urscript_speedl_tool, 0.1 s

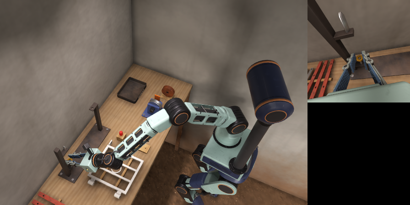R -365 1273 638, -80 53 28, 33 0 94, 24. Camera 1387, 3 79 62, 100 -3 0

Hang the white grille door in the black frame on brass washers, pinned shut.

speedl(in_tool([-0.064, 0.002, 0.042, 0.00, 0.00, 0.00]), a=5)
rq_move(228)
